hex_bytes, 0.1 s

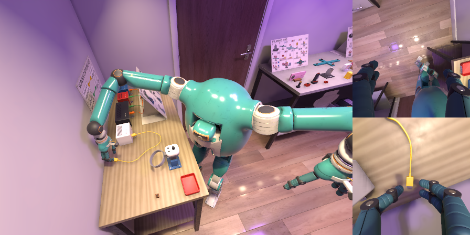R -428 774 514, 1 100 -1, -14 -1 -99, 31, tips 0 -24 146, 12 24 147, -12 24 146. L 406 542 210, 0 100 0, -100 0 8, 126, tips 0 75 145, 12 -74 147, -12 -74 147. Base. Camera 837, -5 69 72, 100 7 0

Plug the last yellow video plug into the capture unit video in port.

8057F5841800800800C17800800800800800800800800800800800800800800800000800800800800800800800800800800800800
